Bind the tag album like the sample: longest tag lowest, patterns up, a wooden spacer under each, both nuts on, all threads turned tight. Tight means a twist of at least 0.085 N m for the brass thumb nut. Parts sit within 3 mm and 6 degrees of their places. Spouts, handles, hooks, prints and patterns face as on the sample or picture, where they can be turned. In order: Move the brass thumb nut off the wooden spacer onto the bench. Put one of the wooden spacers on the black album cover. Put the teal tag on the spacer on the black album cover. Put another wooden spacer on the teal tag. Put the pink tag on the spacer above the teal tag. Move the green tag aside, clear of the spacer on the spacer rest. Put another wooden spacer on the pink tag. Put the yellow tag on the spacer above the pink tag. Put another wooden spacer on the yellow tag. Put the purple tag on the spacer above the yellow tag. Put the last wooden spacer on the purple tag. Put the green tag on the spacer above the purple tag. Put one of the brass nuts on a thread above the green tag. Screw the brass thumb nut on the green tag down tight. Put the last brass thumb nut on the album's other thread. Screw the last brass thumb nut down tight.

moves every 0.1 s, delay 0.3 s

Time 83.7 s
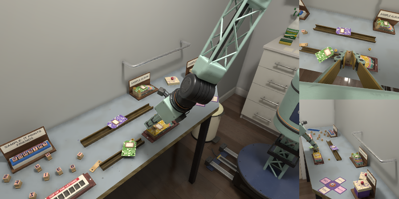C536 R503660417458580543571500570020e595491404

R500509500
R500506500500500501500
R500503500
hold
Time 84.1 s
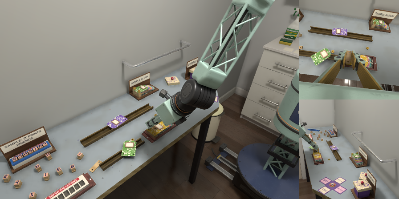C536 R504663419459579546574500568020e594493403

hold
hold
R500501500
R500502501
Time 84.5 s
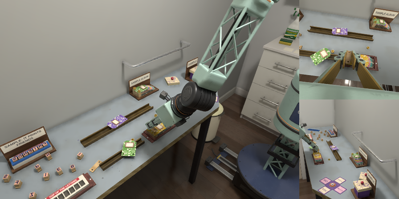C536 R504664419458578546574500568020e593495403

R500503501
R500504501
R500507500
R500509500
R500509500
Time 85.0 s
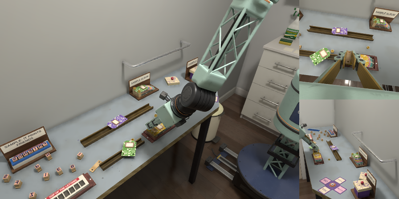C536 R504665419458578546574500568020e593495403

R500507500
hold
hold
hold
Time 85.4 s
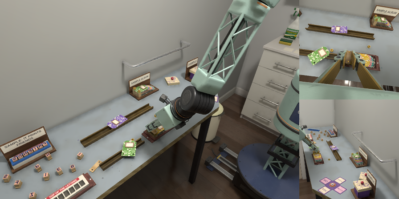C536 R504668419458578546574500568020e591498402

R500501500
R500502500
R500503500
R500504500
R500503500
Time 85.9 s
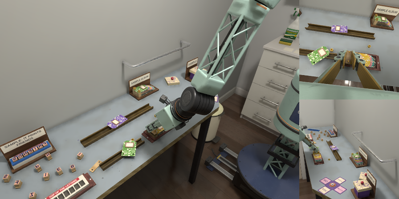C536 R504669419458578546574500568020e591498402

R500502500500500500510
R500501500500500500506
hold
R500500500
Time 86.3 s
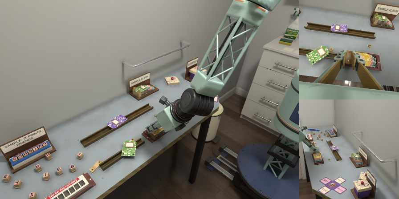C536 R504670419458578546574500568020e590499402

hold
hold
R500495500
R499488500
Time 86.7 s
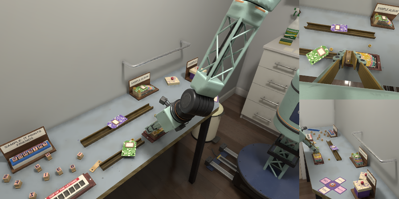C536 R504671419458578546574500568026e590500402

R496479501
R491476504499499501500
R478483509499498501500
R464494514500498500512
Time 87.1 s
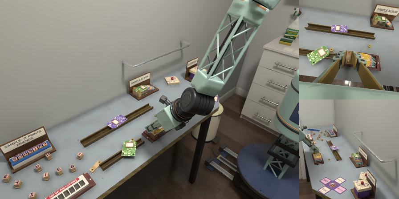C536 R504668419458578546574500568026e591498402

R453504517500497499500
R450505518500497499500
R449503519500496500500
R448506519500495501500
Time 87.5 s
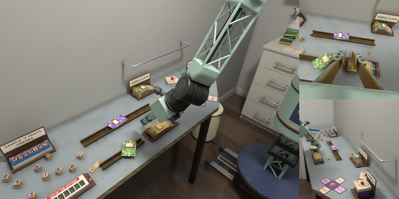C536 R495661422457579544572501569026e591495407

R450505519500494502500
R452505518500495503500
R463506513500496503500
R476506508500497503500
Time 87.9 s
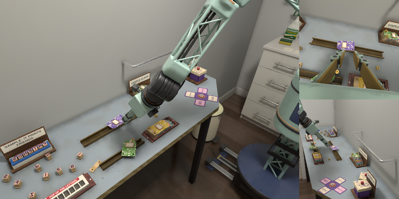C536 R472664431457580542569498573038e580507418

R489504503
R496504501
hold
R500500500500499501500
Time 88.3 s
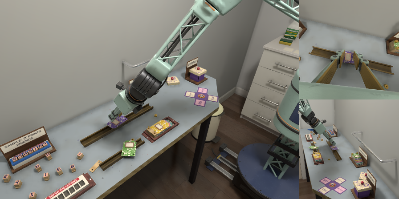C536 R459666436455580540566499575038e576513421

hold
hold
R500503500
R500506501
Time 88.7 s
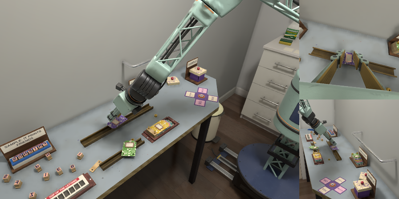C536 R458667437453579540565500576038e576514422

R501509501
R501511501
R501510500
R500507500
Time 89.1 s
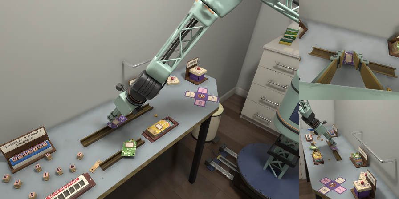C536 R458669437453579540565500576038e575515422

hold
hold
R500500500500500500489
hold
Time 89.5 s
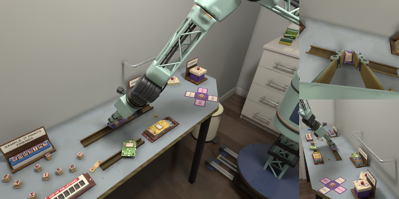C536 R458672437453579540565500576038e574517421

hold
hold
hold
hold
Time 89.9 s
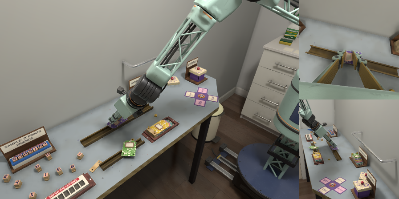C536 R458672437453579540565500576027e574517421

R500496500
R500491500
R501483500500498500500
R502479500500496499500
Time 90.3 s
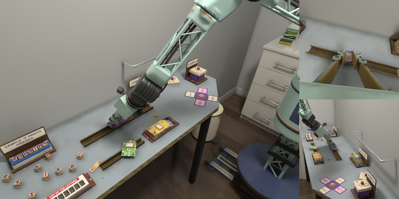C536 R458672437453579540565500576027e575516421

R505483500500491498500
R509492498501487496500
R511498498502483496500
R511498498501482495500
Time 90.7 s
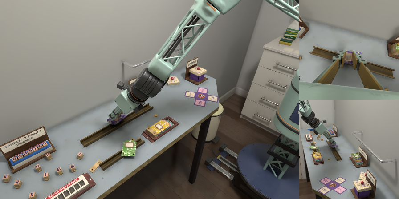C536 R459665437451579538561500579027e577512422

R512498499501482495500
R511498499500482495500
R512499498500482495500
R512499499500482495500
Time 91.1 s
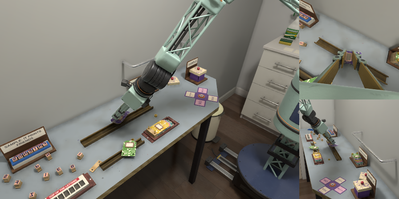C536 R463663436448581528540495591027e580504427

R513499498500482496500
R512499499500482496500
R512499498499482496500
R512499498498483497500
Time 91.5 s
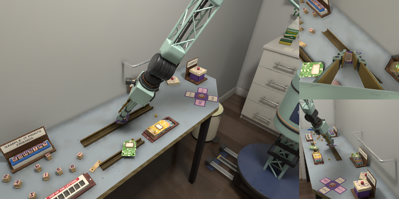C536 R468663435447584515514492599027e582498433

R514500499495485497500
R514500498492487497500
R514500499493486497500
R513499499495484498500
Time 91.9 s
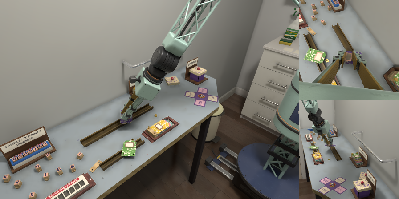C536 R473662434449586501489492599027e584493440

R513500499497482498500
R513499499497482498500
R512499499497482499500
R512499498498482499500
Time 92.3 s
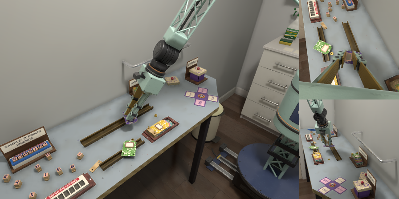C536 R478661433454587483465500594027e585491450

R511499498498482500500
R511499498498482500500
R511499499497482500500
R511499499497482500500
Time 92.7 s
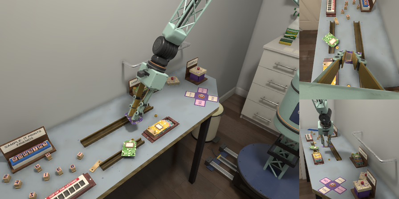C536 R484660432461587470442502581027e585490457

R511498499497481500500
R512499498498481500500
R512499498498481500500
R511498498497481501500
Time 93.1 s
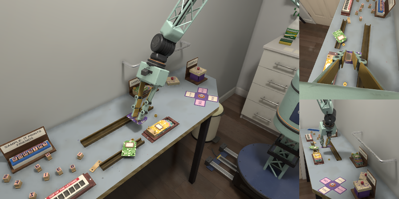C536 R488660431468586460425503566027e584491461

R511499498497481501500
R511499498498481501500
R511499498498481501500
R511498499497481501500
